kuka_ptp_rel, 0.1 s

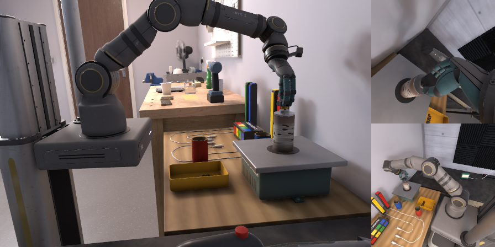R joints 1 44 10 63 -44 83 109, 578 -62 243, 0 0 -100, -4 -100 0, 32, tips 11 17 104, 18 60 105, 4 61 104. Torso joints 559. Base. Camera 334 -767 365, -4 97 -24, 100 2 -5

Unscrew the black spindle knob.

PTP_REL {A1 0.66, A2 -2.17, A3 0.44, A4 3.70, A5 -0.94, A6 -3.63, A7 -2.12}
GRIP(16.5)
